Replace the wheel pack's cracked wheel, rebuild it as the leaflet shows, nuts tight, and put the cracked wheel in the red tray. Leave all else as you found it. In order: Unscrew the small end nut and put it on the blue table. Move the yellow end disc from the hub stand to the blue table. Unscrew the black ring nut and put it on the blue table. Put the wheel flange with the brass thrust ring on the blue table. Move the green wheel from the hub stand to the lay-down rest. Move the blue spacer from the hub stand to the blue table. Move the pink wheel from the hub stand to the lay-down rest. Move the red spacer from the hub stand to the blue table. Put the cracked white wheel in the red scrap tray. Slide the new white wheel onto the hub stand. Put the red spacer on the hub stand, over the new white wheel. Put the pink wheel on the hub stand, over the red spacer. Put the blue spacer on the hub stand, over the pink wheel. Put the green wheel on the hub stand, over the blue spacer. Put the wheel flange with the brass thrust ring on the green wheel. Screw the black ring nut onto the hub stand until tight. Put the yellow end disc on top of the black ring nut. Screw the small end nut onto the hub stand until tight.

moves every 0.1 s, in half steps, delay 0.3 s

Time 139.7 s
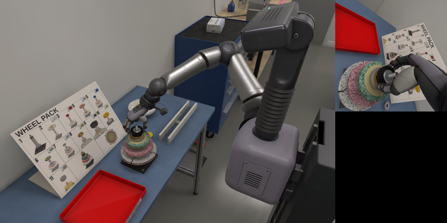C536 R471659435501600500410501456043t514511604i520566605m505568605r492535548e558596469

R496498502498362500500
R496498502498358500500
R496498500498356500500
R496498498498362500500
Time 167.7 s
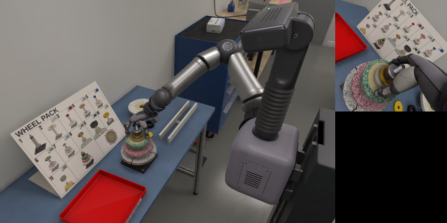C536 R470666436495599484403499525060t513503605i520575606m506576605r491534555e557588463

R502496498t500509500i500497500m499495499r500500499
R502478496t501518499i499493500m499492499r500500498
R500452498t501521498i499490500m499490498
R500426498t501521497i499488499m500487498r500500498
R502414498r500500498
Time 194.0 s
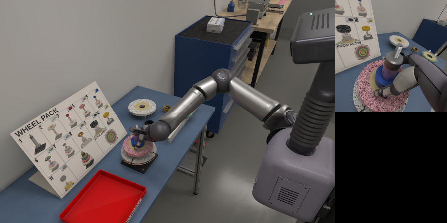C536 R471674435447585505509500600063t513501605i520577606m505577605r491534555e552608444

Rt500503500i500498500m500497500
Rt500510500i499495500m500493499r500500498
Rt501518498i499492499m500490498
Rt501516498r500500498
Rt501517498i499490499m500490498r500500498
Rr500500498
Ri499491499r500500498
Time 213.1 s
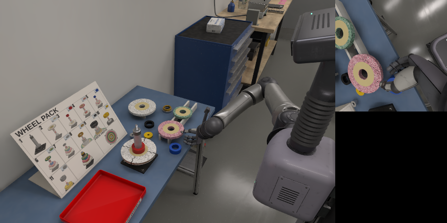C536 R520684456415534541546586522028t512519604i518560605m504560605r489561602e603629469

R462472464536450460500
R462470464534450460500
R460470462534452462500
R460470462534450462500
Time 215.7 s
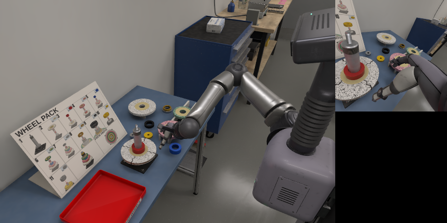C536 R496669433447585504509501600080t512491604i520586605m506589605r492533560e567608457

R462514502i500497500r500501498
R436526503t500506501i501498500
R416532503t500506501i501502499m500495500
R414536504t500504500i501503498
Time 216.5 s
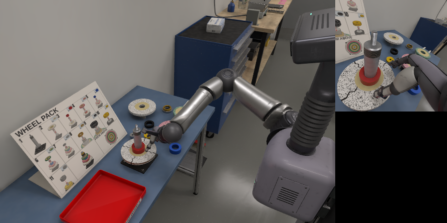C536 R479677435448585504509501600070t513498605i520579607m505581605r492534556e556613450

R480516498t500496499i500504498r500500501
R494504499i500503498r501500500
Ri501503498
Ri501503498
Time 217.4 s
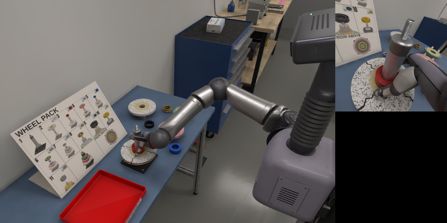C536 R471683435447585505509500600063t512503605i519580607m505578605r492534555e551618446

Rt500498500i500493499m500500499
Rt500502500i501500500m500498499
Rt501509499i500498500m500495499r500500499
Rt501517498i500496500m500492499r500500497
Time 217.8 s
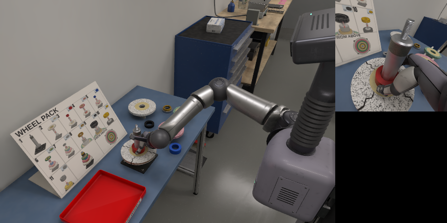C536 R471683435447585505509500600052t512507605i519574605m505571606r492534555e551618446

Rt501518498i499494500m500490499
Rt501518497i500493500m500488498
Rm500487498r500500498
Rt500518498r500500498
R500484498i499494500r500500498
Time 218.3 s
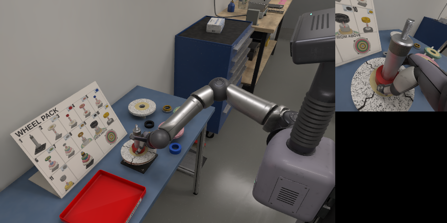C536 R471683435447585505509500600049t513510604i520571605m505571605r492534552e551618446

R500460498r500500498
R500434498
R502414498t501519497r500500498
R502406498
R502402498
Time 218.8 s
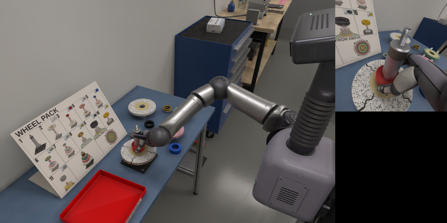C536 R471677435447585505509500600049t512509605i520571605m505571605r492534550e551615447

R502402498r499501499
R502402498
R500404498
R500404498e514468496
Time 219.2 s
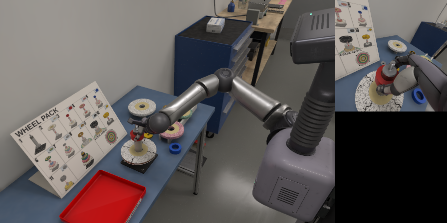C536 R471660435447585505509500600048t512510604i520571605m505571605r492534548e555607447

R508426485r500501499
R522466465
R536516442
R544560425
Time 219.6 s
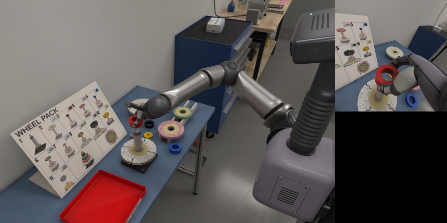C536 R471643435447585505509500600048t512510604i520571605m505571605r491535548e557600446

R547590418
R545606418
R542614425
R535620432
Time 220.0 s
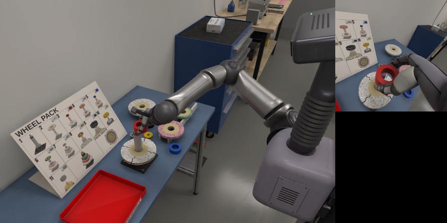C536 R478651423447584505509500600048t512510604i520571605m505571605r491536547e555601445

R528624441500498498500e455566473
R522626447
R518620460
R511610473
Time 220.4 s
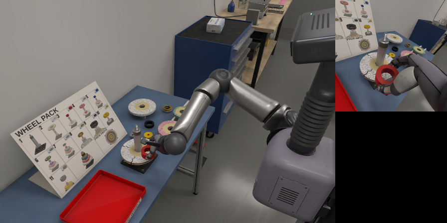C536 R485673411447585505509500600048t512510604i520571605m505571605r491536547e547610440

R506588485
R503562494
R502534500
R502514500
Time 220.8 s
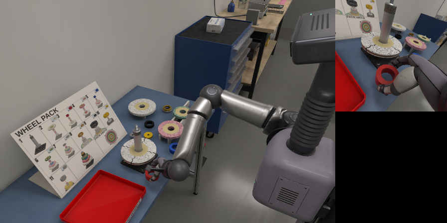C536 R487694405447585505509500600048t512510604i520571605m505571605r491536547e541622435

hold
R502500498
hold
hold
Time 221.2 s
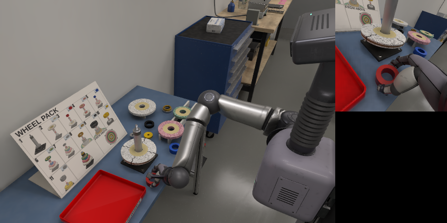C536 R487698405447585505508500600048t513510604i520571605m505571605r491536547e541625434

Rt500509499i500497500m500494499
Rt499500500i499500500m500499500
Rt500499500i500502500m500501500
Rt500498500i500503500m500503500
Rt500497500i500504500m500504500
Rt500491500i500507500m500508500r500499502
Rt500491500m500509500r500499504
Rm500509500r500499504
Rr500499505
Rm499500500r500499504
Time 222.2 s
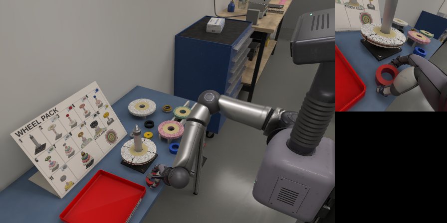C536 R487698405448585505508500600062t513503605i520578606m506577605r491535548e541625434

Rm500497500r500499504
R500496498
R500484498t500501500m500497500
R500460498
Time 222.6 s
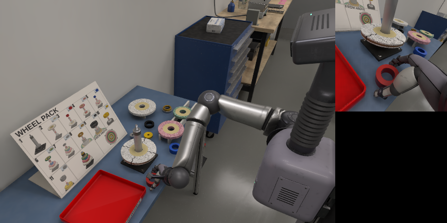C536 R487698405448585505508500600071t513498604i520580606m505583605r491534554e541625434

R505440506492506505500
R512434517479516514500
R521444528466524524500
R526464533459530529500
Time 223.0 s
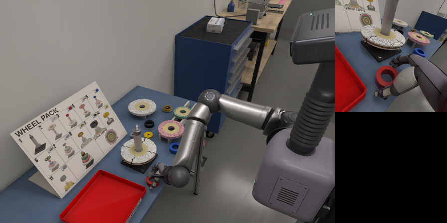C536 R487694405447585504509500600068t513499605i520580606m505580605r491533555e542621435

R528480535453534531500e565514575
R528488537451536532500e568524571
R526490537451536534500
R526492535453534533500
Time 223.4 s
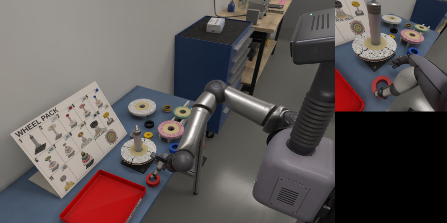C536 R490685410436576496522523595068t513499605i520580606m505580605r491534555e551619447

R528492533453534533500
R528492533451534534500
R528492533451536532500
R526492533451536532500
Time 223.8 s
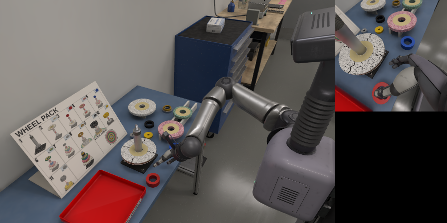C536 R494683417420559491533556576068t513499605i520580606m505580605r491534555e565624458

R526490533453534533500
R526490533453534533500
R526492531453534533500
R523492530453534531500
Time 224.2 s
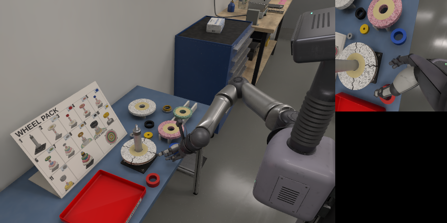C536 R499681423408539496533582547068t513499605i520580606m505580605r491534555e580628466

R521492526459530529500
R519492522464524524500
R512496515476518517500
R507496507
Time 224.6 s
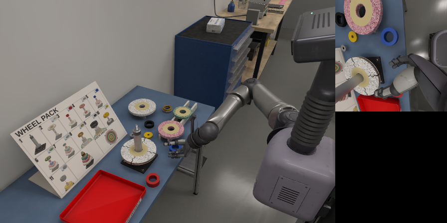C536 R503679430402520508521597514068t513499605i520580606m505580605r491534555e595632468

Re508508499
hold
R500500498500500500500
hold
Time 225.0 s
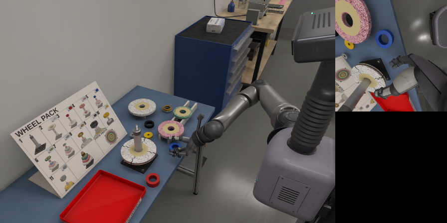C536 R505678433402512516512599498068t513499605i520580606m505580605r491534555e600633469

hold
Rt500499500i500501500
Rt500497500i499503500m500502500r500499504
Rt500494500i499506500m499505500r500501521
Rt500493499i498508499m498508500r498523542
Rt500494499m498508500r498546543
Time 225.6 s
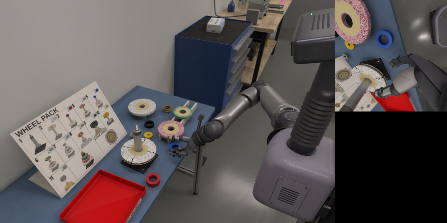C536 R505678433402512516512599498069t513498604i520580606m505580605r491533555e600634469

Rt500496499r498555526
Rr500535507
Rr500518498
Rr500507498
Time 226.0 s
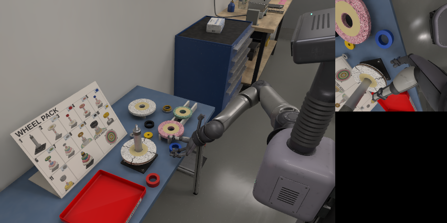C536 R505678433402512516512599498080t512491604i518588605m504588605r489561602e600634469

R494504499t500508501i500492501m500492500r500494499
R486512502t500511501i500488501m500488500r500489500
R478520502t500513501i500489500m500489500r500488500
R476522503t500512500m500488500r500488500
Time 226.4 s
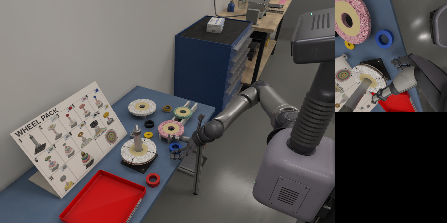C536 R505678433402512516512599498080t512490603i518588605m503589605r489589602e600634469

R476522503t500512500i500493499m500488500r500488500
R476522503t500513500i500489500m500488500r500488500
R476522503t500512500i500488500m500488500r500489500
R474522503t500509500i500489500m500495500r500495500
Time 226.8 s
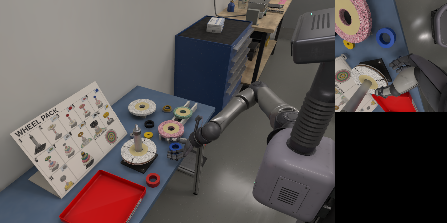C536 R502681433402512516512599498058t513505605i518575605m503575606r489573602e596635468

R468520504t500503500i500495500m500494500r500495500
R458514505t500503500i500496500
R450508506r500498500
R446502506t501508498i500495499m500497499
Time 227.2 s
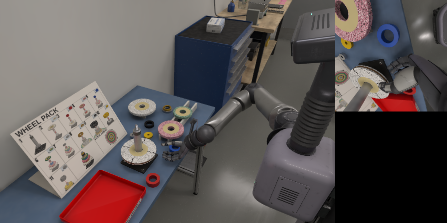C536 R497686434402512516512599498032t512517605i518562605m503563606r489562602e592637468

R445498508t500503499i500498499
R445498508t500499500i500501500m500499500
R456498505i500502501m500501501
R474498501
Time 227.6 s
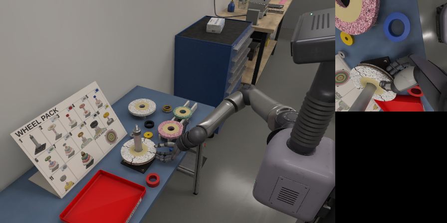C536 R488687436402512516512599498024t513522604i518558605m503559605r489560602e584637466

R492498499m500501500
hold
hold
hold
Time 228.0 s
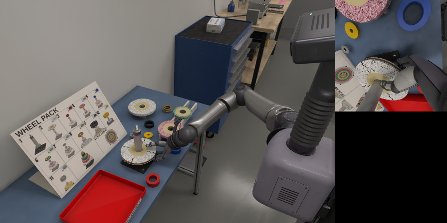C536 R481687437402512516512599498027t513520604i518559606m503559606r489560602e580637465

Rt500504500i500494500m500496500r500495500
R500500498t500505500m500495500
Ri500493500m500495500r500494500
R500500498t500504500i500493500m500495500r500494500
R500500498t500504500i500498499m500495500r500494500
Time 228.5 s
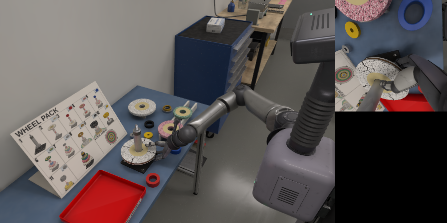C536 R481687437402512516512599498021t513522604i518555606m503557605r489556602e580637465

R500500498i500499499m500495500r500499500
Rt500504500m500494500
R500500498500500504500t500504500m500499500
R502498498502500518500t500504500m500500499
